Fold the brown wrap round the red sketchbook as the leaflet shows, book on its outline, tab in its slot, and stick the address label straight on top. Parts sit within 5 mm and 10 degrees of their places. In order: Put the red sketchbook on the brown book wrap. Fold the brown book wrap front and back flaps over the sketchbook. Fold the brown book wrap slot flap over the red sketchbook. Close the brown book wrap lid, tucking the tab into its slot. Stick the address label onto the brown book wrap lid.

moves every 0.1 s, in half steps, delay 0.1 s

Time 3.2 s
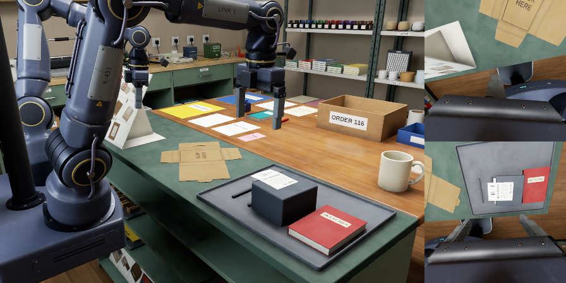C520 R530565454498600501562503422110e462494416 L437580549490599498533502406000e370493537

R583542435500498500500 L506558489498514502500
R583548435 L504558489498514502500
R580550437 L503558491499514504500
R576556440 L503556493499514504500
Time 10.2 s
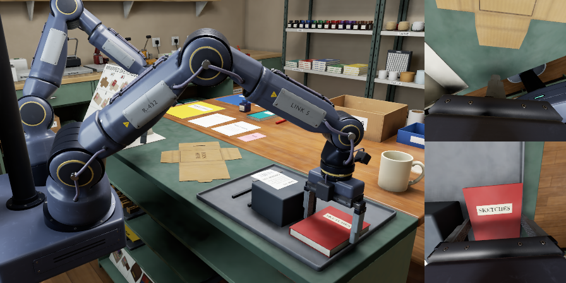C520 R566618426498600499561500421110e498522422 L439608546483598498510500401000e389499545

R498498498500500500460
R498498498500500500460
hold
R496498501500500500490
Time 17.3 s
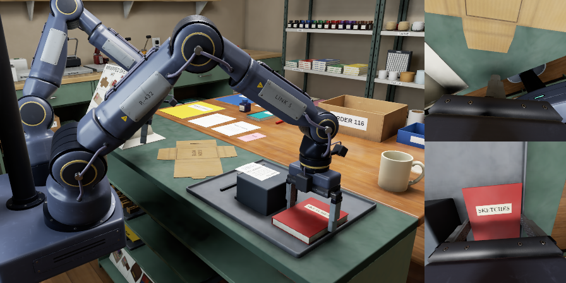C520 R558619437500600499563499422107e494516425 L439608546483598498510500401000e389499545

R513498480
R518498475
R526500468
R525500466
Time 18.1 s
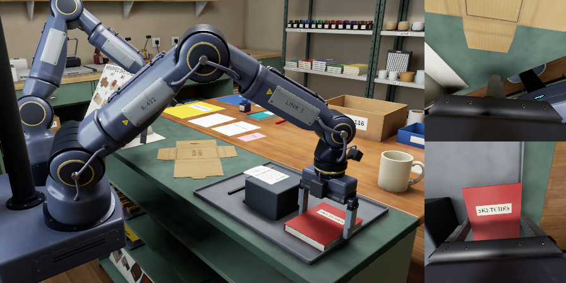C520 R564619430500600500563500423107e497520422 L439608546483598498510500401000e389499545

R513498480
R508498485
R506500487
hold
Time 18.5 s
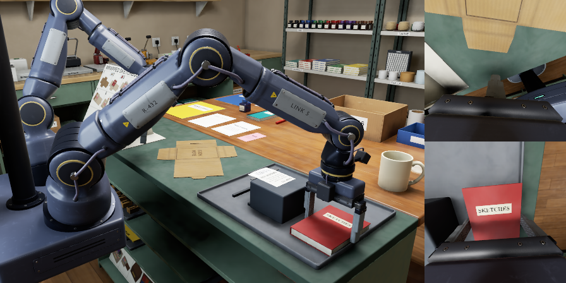C520 R566619426500600500563500422107e498522421 L439608546483598498510500401000e389499545

hold
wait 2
R499494496 L496500503
R496488501 L495500507
R496470499 L492498513
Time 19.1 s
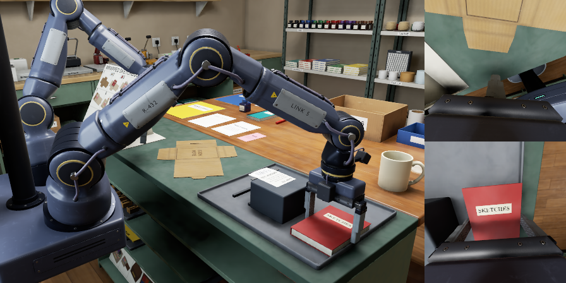C520 R566618426500600499563500422107e498522421 L439609546483598498510500401000e389499545

R500450498 L491498518500502500500
R501428496 L489500520
R500416498 L489500518500502500500
R498412500 L489500518
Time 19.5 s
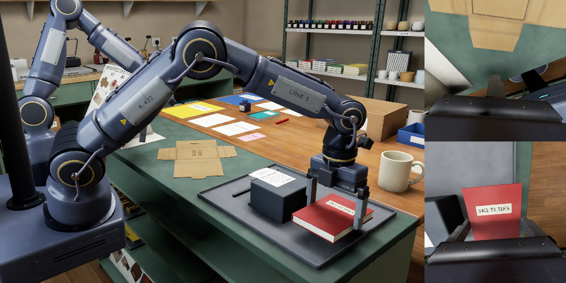C520 R567608426500600499562499422107e495518421 L437609550482598498509500400000e388499545

R495418505 L489500518
R485438520 L491500518500502500500
R472458541 L492500513
R456472567 L493500509
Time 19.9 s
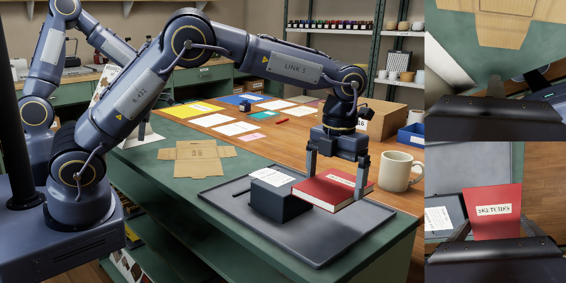C520 R565593429500600499562499422107e490513421 L436609553482598499508500400000e387499546

R444478587 L495498507
R436484599 L495498505
R436490599
R436496599502508502500
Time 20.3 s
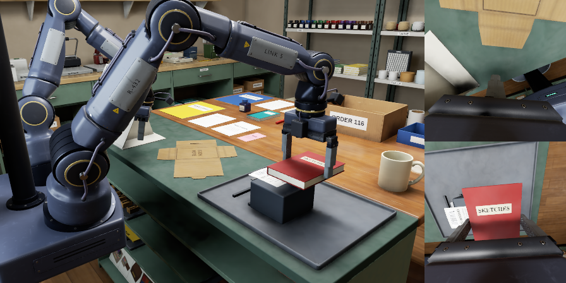C520 R553589447500600499562499422107e483506425 L435609555482598499508500400000e386499547

R436498601502514500500
R434500599500516500500
R436502597500516500500
R436504599500516502500
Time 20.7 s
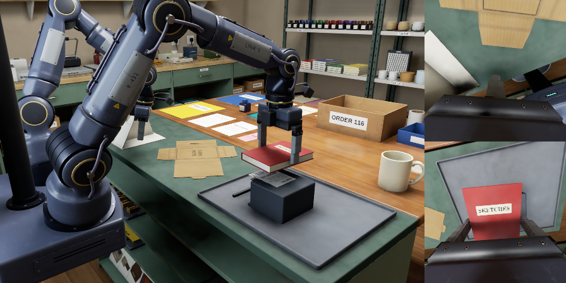C520 R540590468500600499554499416107e477502430 L435609555482598499508500400000e386499547

R436506601502518500500
R438506598502518500500
R436508597500516500500
R436510597500516500500
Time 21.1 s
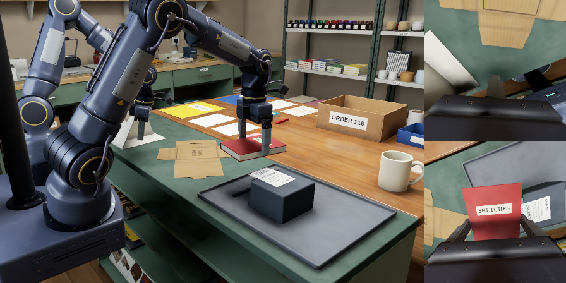C520 R527592489500600499543499410107e475501439 L435609555482598499508500400000e386499547

R438512596502516500500
R438514598502516500500
R440514596500516500500
R436518597500516500500
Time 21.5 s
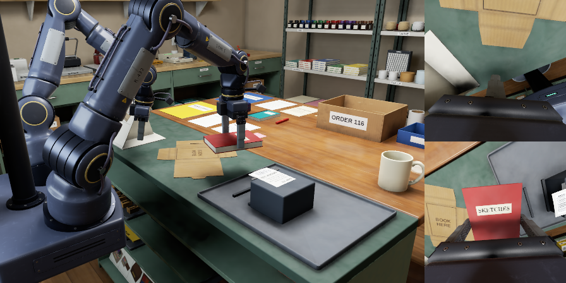C520 R513595510500600499532499405107e472502451 L435609555482598499508500400000e386499547

R437520594502518500500
R437522594502518500500
R439524594500516500500
R441528594500516500500
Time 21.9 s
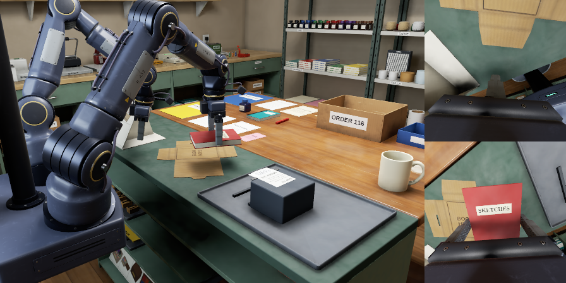C520 R500600531500600499519499402107e468507466 L435609555482598499508500400000e386499547

R443532590502516500500
R449536578502512500500
R456538567502508500500
R470532545
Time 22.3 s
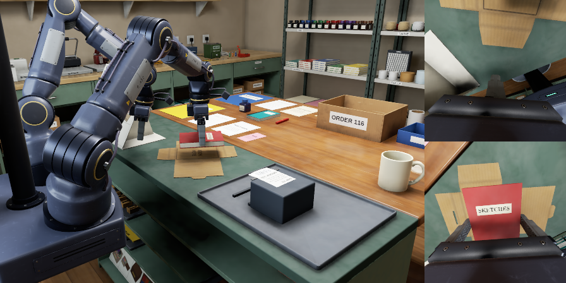C520 R489608549500600499509499400107e462516481 L435609555482598499508500400000e386499547

R482522525
R491510509
hold
hold
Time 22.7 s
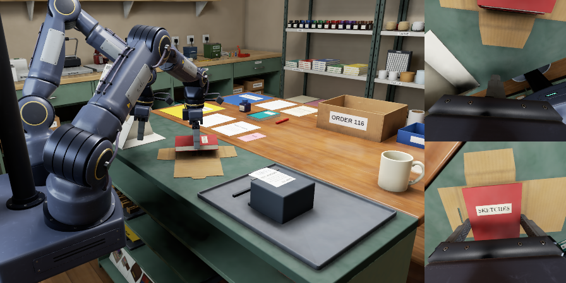C520 R485612555500600500508500400107e461521487 L435609555483598499508500400000e386499547

R502496498
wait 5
R499498496 L499498496
hold
hold
hold
R499514496
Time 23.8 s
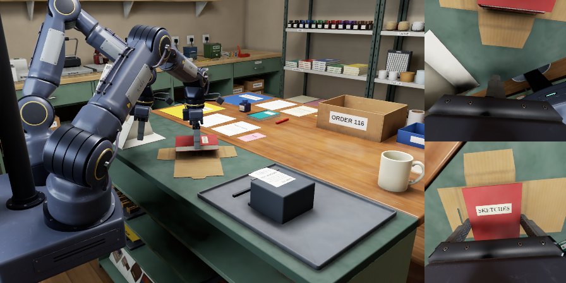C520 R485612555500600500508500400107e461521487 L435609555482598499508500400000e386499546

R499530496
R499534496
R500522498
R500512498
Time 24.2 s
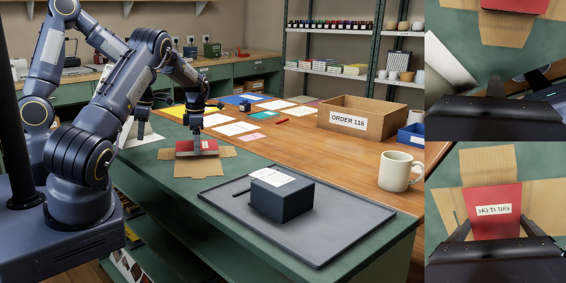C520 R485618554500600500508500400107e461523488 L435609555482598499508500400000e386499546

R500508498500502500510
hold
hold
hold
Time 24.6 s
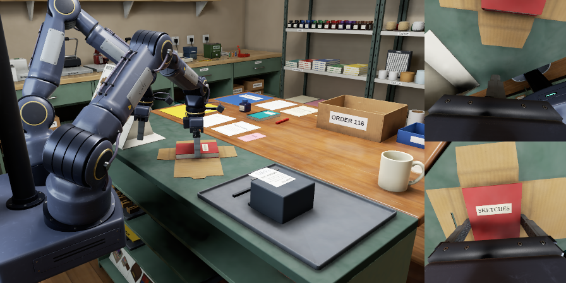C520 R485620554500600499507499400110e462524489 L435609555483598499508500400000e386499546

hold
hold
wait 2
R499478496
R506460497500500500460
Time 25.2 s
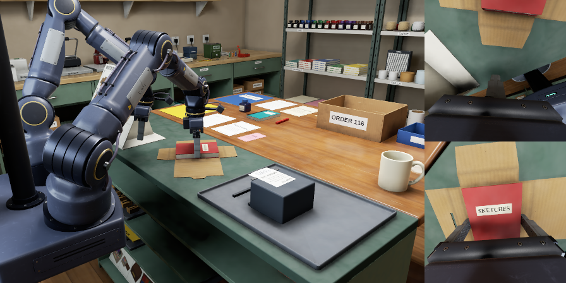C520 R485620554500600500507500400110e461524489 L435609555482598499508500400000e386499546

R542458496501500496460
R580468494501500492460 L502500498
R602476491500500490500 L514504498
R605484488500500488460 L526510500
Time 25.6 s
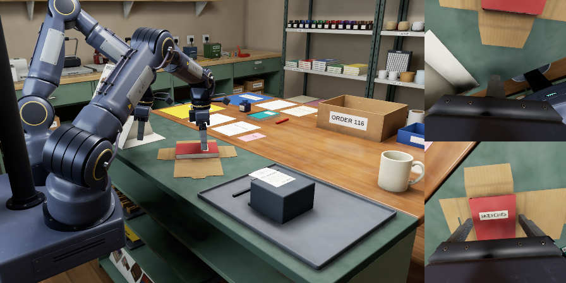C520 R494612554503600500507500400097e464523487 L435609555483598499508500400000e386499547

R609494486502500486460 L538520500
R603506485502500488460 L545530501
R585524485500500490460 L538536500
R563538489500500490460 L526536500
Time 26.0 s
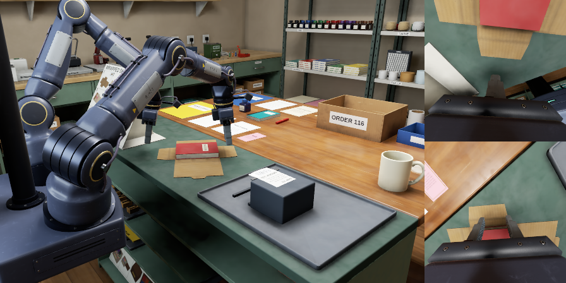C520 R516611552512599501507500400040e471529487 L442613555482598498508500400000e394503549

R533538493501500492500 L512528500
R514532496501500494500 L504520499
R502524498 L500516498
R498518498 L500514498
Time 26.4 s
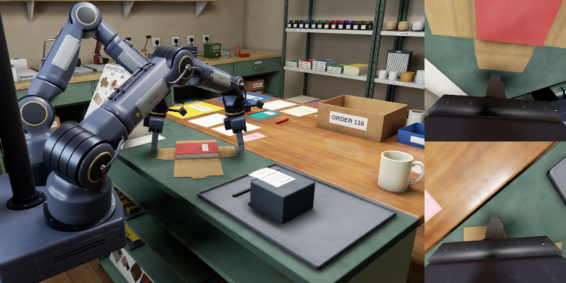C520 R525619550517599501507500400000e474534488 L446619556482598499508500400000e400507550

R498514498 L500512498
R498510498 L500510498
hold
R500506498
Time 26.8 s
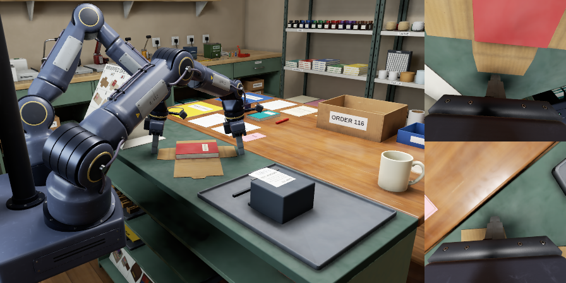C520 R525622550518598501507500400000e474535489 L446622555483598499508500400000e402508551

hold
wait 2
R492504499 L504504499
R486504498 L510504500
R482502499 L512504500
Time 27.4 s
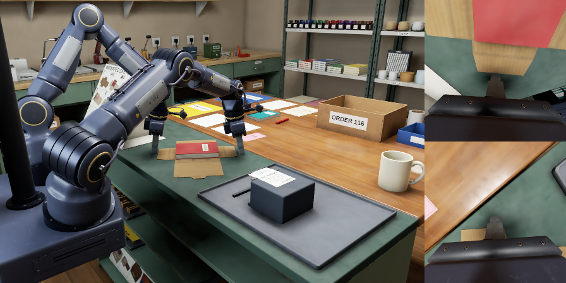C520 R525622550518598501507500400000e474535489 L446622555482598499508500400000e402508551

R484502498 L514502500
R488498500 L510500500
R492494499 L506496499
R494492499 L504492499
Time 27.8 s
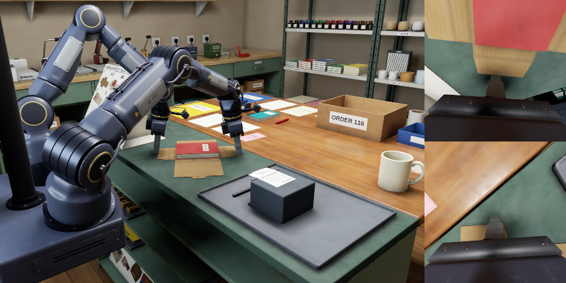C520 R523622550518598501507500400000e473534489 L448622556482598498508500400000e403509551

R494490499 L502490498501500496500
R498494500501500508500 L498494498501502492500
R504500499500500514500 L493500497500502488500
R506506499498500516500 L493506497502500484500
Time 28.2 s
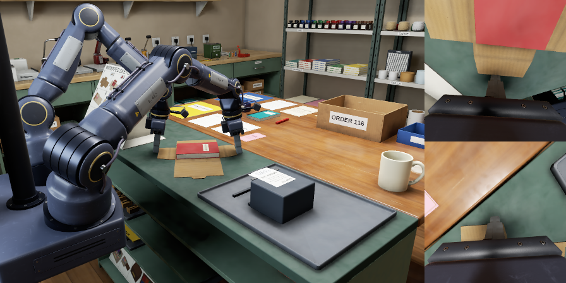C520 R523620550516599501507500400000e474534488 L447621556484599499507500400000e401508551

R502510498498500516500 L496510499501500482500
R494506499500500512500 L502506500502500486500
R490502498501500508500 L508502499
R491496497 L508496501500500498500
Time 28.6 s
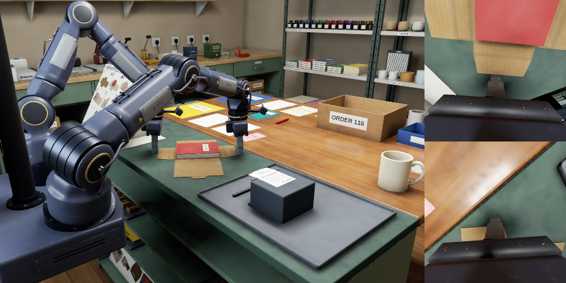C520 R524622550505600500507500400000e478540488 L447622556495600500507500400000e397505551

R495490497 L506490499500500498500
R494482499499500504500 L504484499501500494500
R492478499499500508500 L506478497501500492500
R488474500 L510474497501500494500
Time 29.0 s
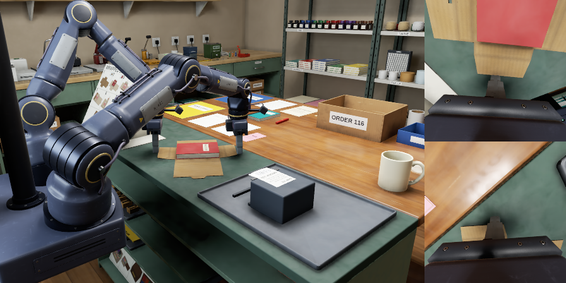C520 R523620550503600500507500400000e479539488 L448621556497600500507500400000e395505551

R486472498 L512470498
R482470499 L518468499
R477470497500498502500 L522470499500500498500
R471470498502496502500 L526470498
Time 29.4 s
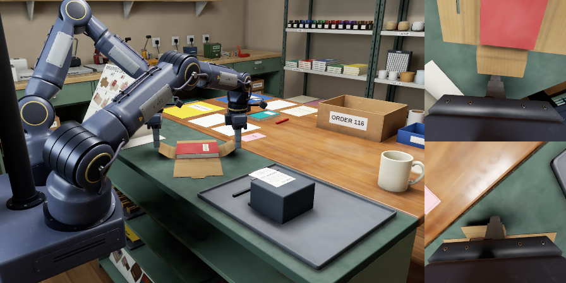C520 R521615550501600500507500400000e478537487 L449615556499600500507500400000e393503549

R467472499504490501500 L532470499498500498500
R464476499510474500500 L536474501494500499500
R462480500516456500500 L538480500490500498500
R460486502524438496500 L540490500488500498500
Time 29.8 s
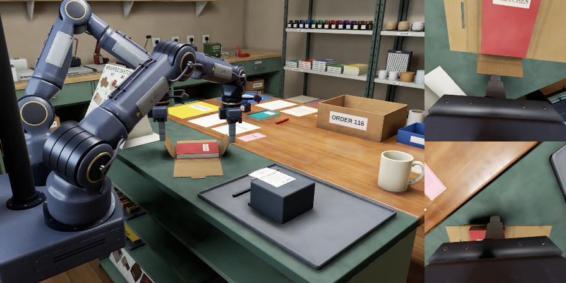C520 R516610550500600504517504401000e476529484 L456610556500600498508498400000e393503549

R460494504529426492500 L541498502484500498500
R464504503532420487500 L539506502482500499500
R468510505534418483500 L531512501481500497500
R473512506533418477500 L526514500481500497500
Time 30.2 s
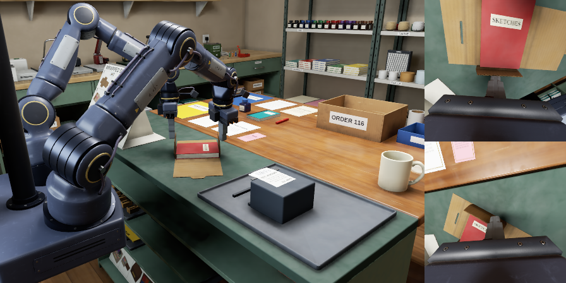C520 R508608551499597523563519424000e478519473 L464609557501599486508486401000e398508554

R475512506534420473500 L520514501481500497500
R478514503532426469500 L518514499484500498500
R482516501530436469500 L514516500484500498500
R484520500524446472500 L512518498486500498500
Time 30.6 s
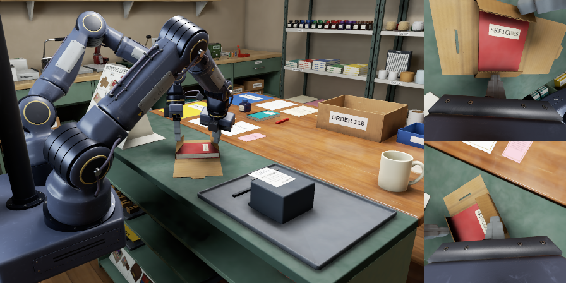C520 R503611553497589546596515476000e485518461 L468612558502596473507473404000e401515559

R488520500519460477500 L508518499490500500500
R491514497510478486500 L504512499
R497506496 L500504498
hold
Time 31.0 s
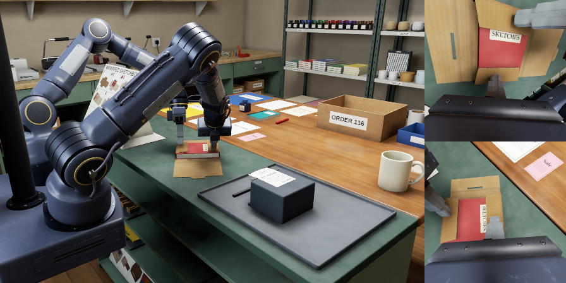C520 R500614553496582558600500507000e492521456 L470615558502594466507466406000e403519563

hold
hold
R499498496500502500522 L500502498500502500500
R497496494500504500540 L502504498500504500500
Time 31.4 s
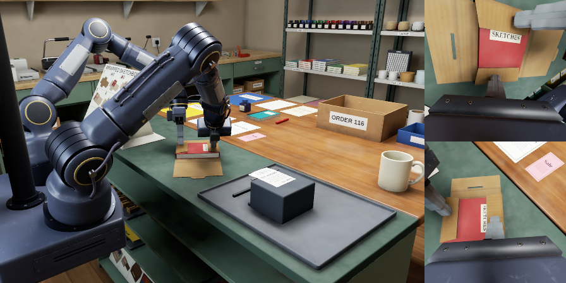C520 R500614553496582558600500507000e492521456 L470615558502594466507466406000e403519563

R495496495498504500540 L506506499
R490498498498502500540 L508506499
R484498498500500500540
R480498499500500500540
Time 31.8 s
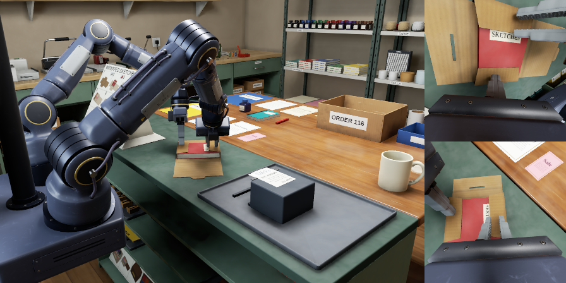C520 R498614553497582557600500505024e490520456 L471616558501594466505466406000e404520563

R479498497500500500540
R475500498500500500538
R473502498
R471502498
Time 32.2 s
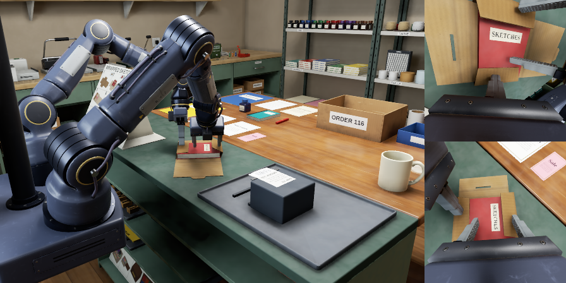C520 R494613552497582558600499506082e488518457 L471616558501594466505466406000e405520563

R471502498
R471500496
R475500498
R477502497
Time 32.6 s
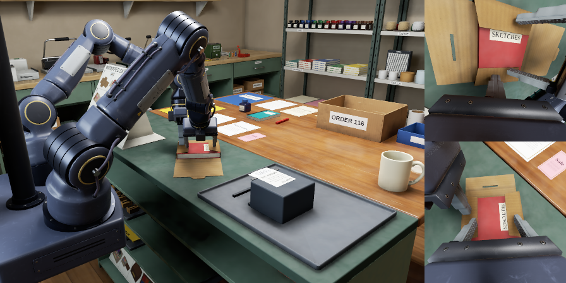C520 R488614552497582558600499505084e485515458 L471616558501594466505466406000e405520563

R486508498
R494512499 L502502498
R498510498 L502490498
L500478502502504498500
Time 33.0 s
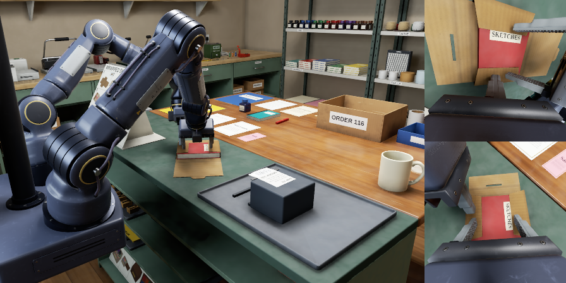C520 R486615552497582558600500505084e483515460 L471616558501594466506466406000e405520563

L497474521508530497500
L494478541516556496500
L496486551518568495500
L498492555519570495500
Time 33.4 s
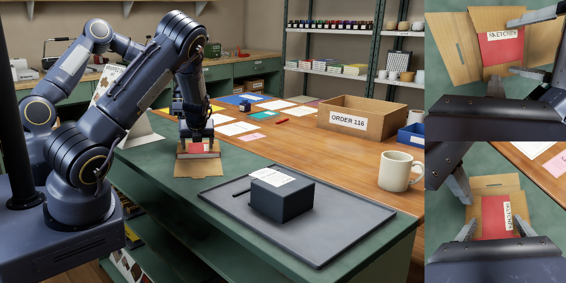C520 R486615552497581558600500505084e484515459 L471611564496596473479473406000e405520562

L499498559519570495500
L498502557519570495500
L500506557519570495500
L502510556519570493500
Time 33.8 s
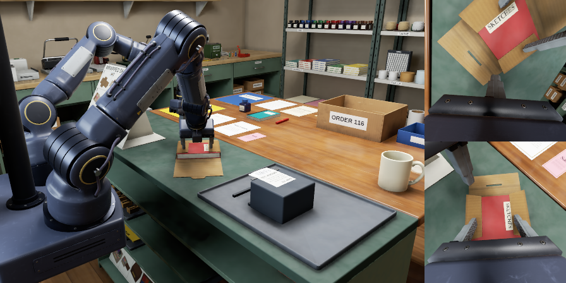C520 R486615552497582558600500505084e484515459 L471611576489599491434486427000e407522563

L504516556519572493500
L504520552519570495500
L504524542518562495500
L503524532516554496500
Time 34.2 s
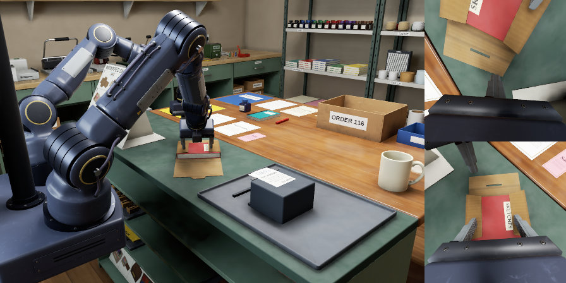C520 R486615552497582558600500505084e484515459 L472615588493599509405497468000e406524565

L503520518512540496500
L501516508508526497500
L500514502504512499500
L500516500
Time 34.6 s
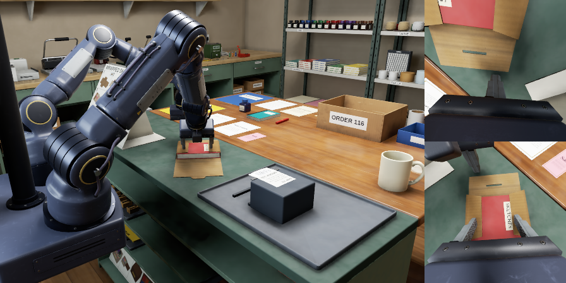C520 R486615552497582558600500505084e483515459 L472620591499599517400500494000e405524566

L500512498
L498508498
L498504500
hold
